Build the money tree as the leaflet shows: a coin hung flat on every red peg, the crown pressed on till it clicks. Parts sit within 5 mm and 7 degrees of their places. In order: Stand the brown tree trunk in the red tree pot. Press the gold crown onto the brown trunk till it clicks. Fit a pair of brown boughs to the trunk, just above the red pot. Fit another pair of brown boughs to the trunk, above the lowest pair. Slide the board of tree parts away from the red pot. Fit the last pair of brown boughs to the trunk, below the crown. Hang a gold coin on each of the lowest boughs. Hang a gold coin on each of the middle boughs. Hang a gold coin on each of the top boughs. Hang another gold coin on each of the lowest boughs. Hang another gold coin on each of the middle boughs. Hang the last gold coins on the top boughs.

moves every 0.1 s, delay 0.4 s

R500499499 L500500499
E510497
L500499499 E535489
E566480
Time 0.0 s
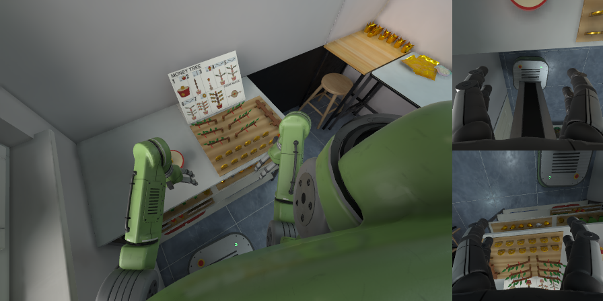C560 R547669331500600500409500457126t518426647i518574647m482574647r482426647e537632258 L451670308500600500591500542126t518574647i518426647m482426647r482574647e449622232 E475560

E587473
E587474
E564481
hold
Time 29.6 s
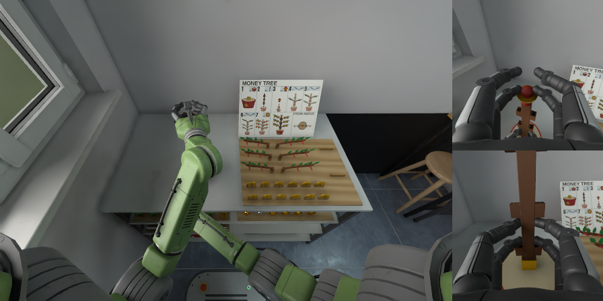C552 R468656367501500600600500499015t518485646i518516646m482516645r482485645e528640258 L468600368474518595596499527019t518517646i518483647m482483647r482517646e454629251 E500552

L501498499
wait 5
Rt500522489i500467482m500470485r500529485 Lt500503500i500496500m500507497r500493497
Rt500507498i500489497m500490497r500509497 Lt500507500i500493500m500502497r500498497
Rt500499500i500501500m500501500r500499500 Lm500501497r500500497
Rt500499500r500499500 Lm500500498r500501498
Rt500498500i500501500m500501500r500499500 Lm500498500r500502500
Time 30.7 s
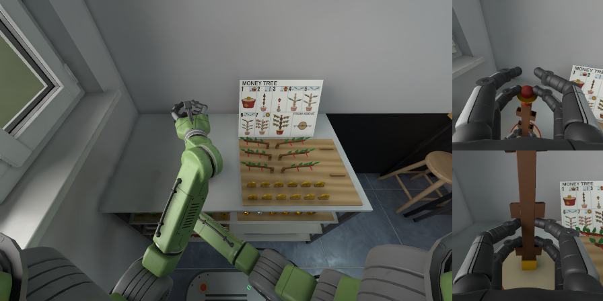C552 R468656367501500600600500499015t518485646i518516646m482516645r482485645e527640258 L469599368474518595596499527019t518517646i518483647m482483647r482517646e454629251 E500552

Rt500498500i500501500m500501500r500498500 Lm500497500r500502501
Rt500493500i500505500m500506500r500493500 Lm500496501r500504502
Rt500492500i500508500m500509500r500491500 Lm500495502r500505502
Rt500493500m500507500
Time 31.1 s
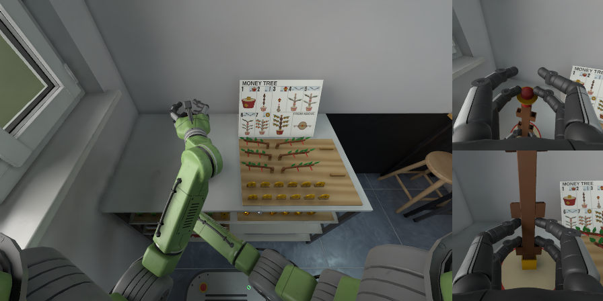C552 R468656367501501600600500499020t518483646i518519646m482519646r482483646e528640258 L469599368474517595596499527032t518524646i518476647m482482644r482518644e454629251 E500552

Ri500504500m500503500
Ri500501500
hold
hold
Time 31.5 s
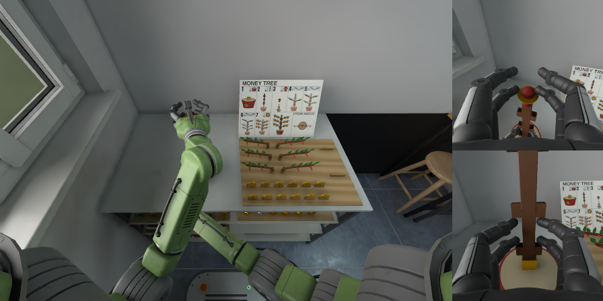C552 R468656367501501600600500499031t518477646i518523647m482524646r482478646e528640258 L469599368474518595596499527032t518524646i518476647m482478645r482522646e454629251 E500552

R501500492 L500496492
R502501485 L500492483
R502500477499500501500 L501489475500499498500
R503499473497501503500 L501489471498499496500
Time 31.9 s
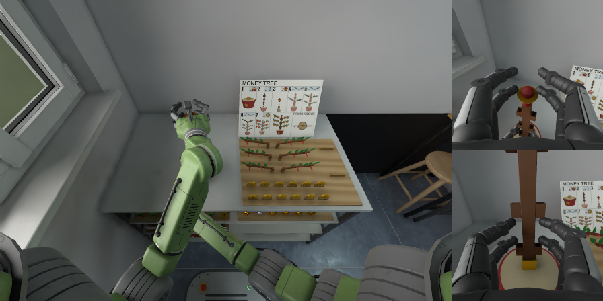C552 R468656367501501600600500499038t518473646i518527647m482527646r482474646e528640258 L469599368474518595596499527032t518524646i518476647m482476647r482524646e454629251 E500552

R510499475492502507500 L501500474495497493500
R518499480488504511500 L501512480492495489500
R525499484485505514500 L501523484490494486500
R528500485484506515500 L501527484489493485500
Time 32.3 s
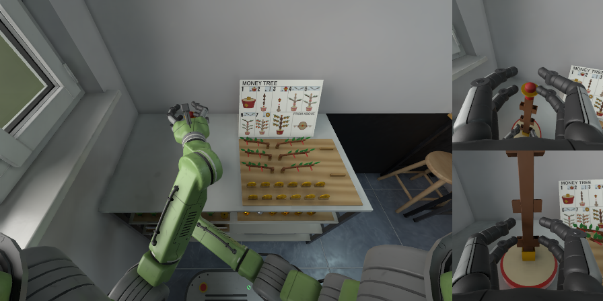C552 R469657360501502600600501499038t518473646i518527647m482527646r482474646e530641255 L469596360474518595596497527032t518524646i518476647m482476647r482524646e452628247 E500552

R526500485486507513500 L501525485490493487500
R520499487489506511500 L501519486491494490500
R513499491492505508500 L500512490494496493500
R508499494494503505500 L500507494496497495500
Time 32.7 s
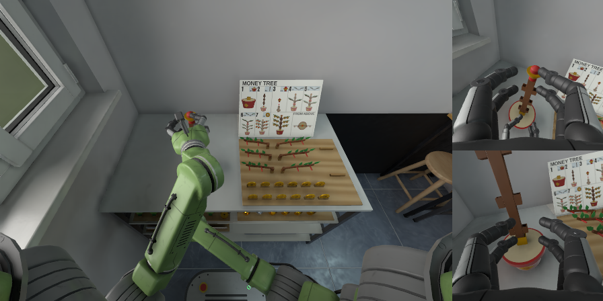C552 R477657352504521598598517492038t518473646i518527647m482527646r482474646e538641249 L468603352472534590593485534032t518524646i518476647m482476647r482524646e451627245 E500552

R504499497497502502500 L500503497
hold
L500500499
hold
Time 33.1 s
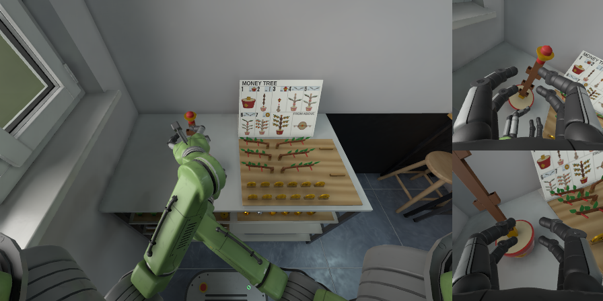C552 R484657347507536593594529482038t518473646i518527647m482527646r482474646e543640246 L468611347471547584587477543032t518524646i518476647m482476647r482524646e450626244 E500552

hold
B502494500
B506482500
L503499500500500500500 B510469500
B513458500
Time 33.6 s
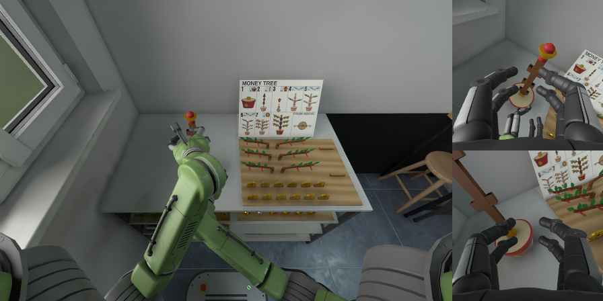C552 R485658346508538592593530480038t518473646i518527647m482527646r482474646e544640245 L468611347471548583586476544032t518524646i518476647m482476647r482524646e450626244 E500552

B516450499
B518443499
B519439500
L498500499 B519439500
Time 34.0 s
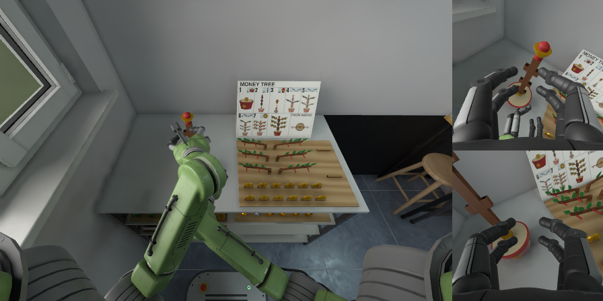C552 R486657347508538592594529480038t518473646i518527647m482527646r482474646e549640247 L469611347472548583586475544032t518524646i518476647m482476647r482524646e455626246 E500552

B518442500
B517446499
B514453499
B511463500
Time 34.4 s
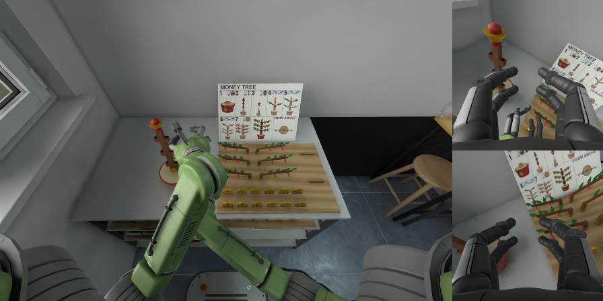C552 R485658346508538592593530480038t518473646i518527647m482527646r482474646e543640245 L469611347471548583586476544032t518524646i518476647m482476647r482524646e450626244 E500552

R498499498 B508475500
B504488500
hold
hold
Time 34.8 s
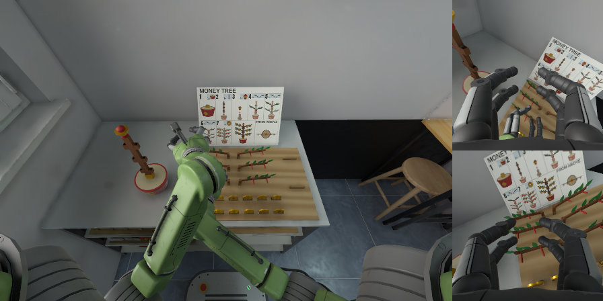C552 R484658346508538592593530480038t518473646i518527647m482527646r482474646e542640245 L468611347471548583586476544032t518524646i518476647m482476647r482524646e449626244 E500552

hold
hold
hold
hold
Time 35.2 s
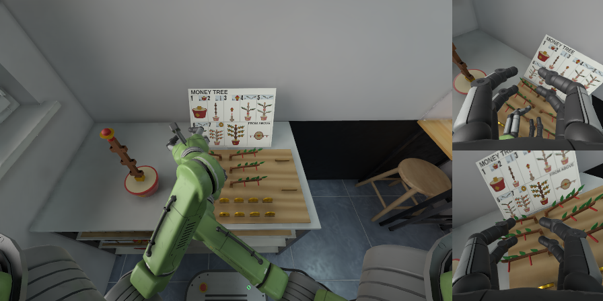C552 R484657346508538592593530480038t518473646i518527647m482527646r482474646e542640245 L467611346471548583586476544032t518524646i518476647m482476647r482524646e448626243 E500552

hold
hold
hold
hold
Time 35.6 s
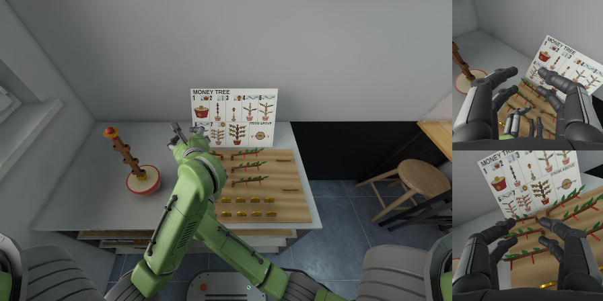C552 R485657346508538592593530480038t518473646i518527647m482527646r482474646e544640246 L469611347471548583586476544032t518524646i518476647m482476647r482524646e450626244 E500552

R503499502498501502500 L499500500498499498500
R507499505496502504500 L498500502496497496500
R511499509493504506500 L495501504494494494500
R515500512491506508500 L492503507492492492500
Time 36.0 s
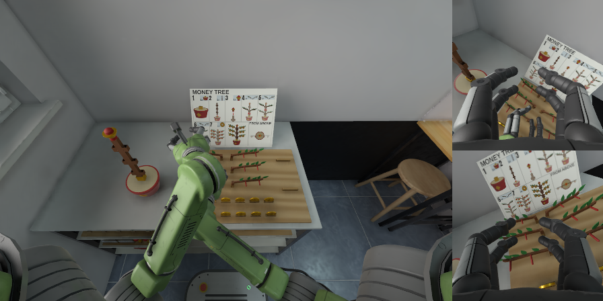C552 R485657346508538592593530480038t518473646i518527647m482527646r482474646e544640245 L468611347471548583586476544032t518524646i518476647m482476647r482524646e450626244 E500552

R519499516488509511500 L490506510489490489500
R523499520485511512500 L490509513487488487500
R525499522484512512500 L491513517487486487500
R526499522484513512500 L492516520487486488500
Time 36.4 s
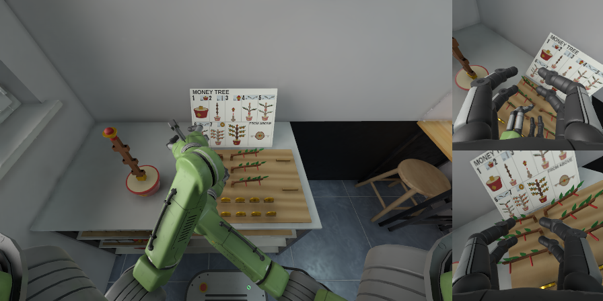C552 R487658349509544590591533475038t518473646i518527647m482527646r482474646e543639246 L467612348470554579583474549032t518524646i518476647m482476647r482524646e452624247 E500552

R526499522484515512500 L493520523488486489500
R525499522484516511500 L495523525489485490500
R525499522484516510500 L497527526490485491500
R526499522484516509500 L499529527491485492500
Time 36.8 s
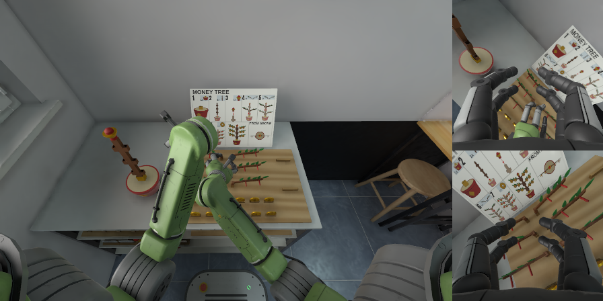C552 R495658356512560579581540458038t518473646i518527647m482527646r482473646e539637252 L463616352469570565570471565032t518524646i518476647m482476647r482524646e457618259 E500552

R526499522485517508500 L500531527491486492500
R526499523485518507500 L502532527491486492500
R526500523485518506500 L504533526492486492500
R525499522485518506500 L505534525492486493500
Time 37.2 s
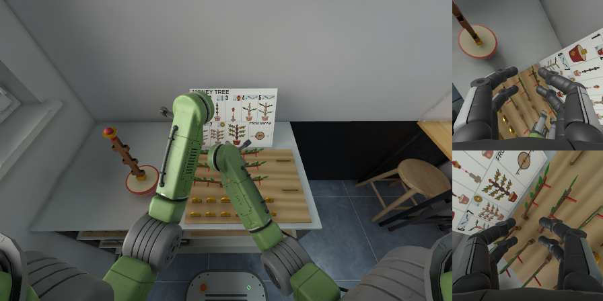C552 R508659366515581557560539430038t518473646i518527647m482527646r482473646e535631266 L460627363469586541547476585032t518524646i518476647m482476647r482524646e459613274 E500552

R525499521485518504500 L507534523492487493500
R524499521486518503500 L507532521493488493500
R520499517489515502500 L506527516494490494500
R516498513491512501500 L506521512495492495500
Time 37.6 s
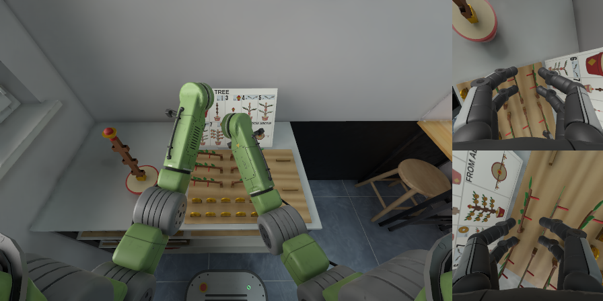C552 R517659374517592536538528412038t518473646i518527647m482527646r482473646e533622284 L461640373472593524527484595032t518524646i518476647m482476647r482524646e461609290 E500552

R512498508494508500500 L505514507497494497500
R508498505497505500500 L503509503499497498500
R504499501499503500500 L502505500
hold
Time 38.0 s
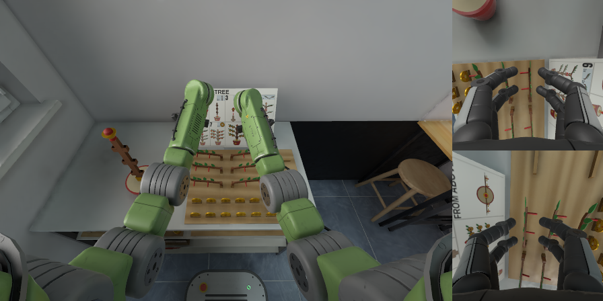C552 R528660382518598511512509401038t518473646i518527647m482527646r482473646e534609302 L463654382478597506507495600032t518524646i518476647m482476647r482524646e462605304 E500552

hold
hold
L500499499
hold
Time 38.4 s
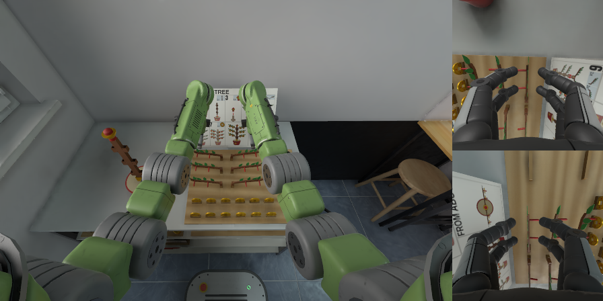C552 R532660386518598500501500400038t518473646i518527647m482527646r482473646e535602309 L465660385482598500499500600032t518524646i518476647m482476647r482524646e462603309 E500552

hold
R500498498
hold
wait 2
R500506498t500504500i500495500m500496500r500504500 L500506498t500498500i500501500m500501500r500499500
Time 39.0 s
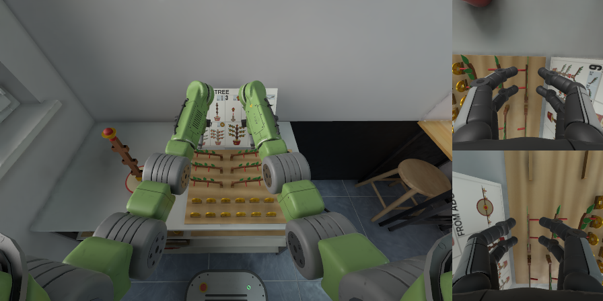C552 R532660386518598500501500400038t518473646i518527647m482527646r482473646e535602309 L465660385482598500500500600032t518524646i518476647m482476647r482524646e462603309 E500552

R500514498500500501500 L500513498t500492498i500513497m500512497r500488497
R500521498t500504500i500495500m500496500 L501520497t500498500i500503500m500502500r500498500
R501523498t500504501i500496500m500496501r500504501 L501523498500500499500t500495499i500508498m500507498r500493498
R501522498500500500500t500503499i500495498m500496499r500504499 L501522498t500485495i500520492m500520492r500480492
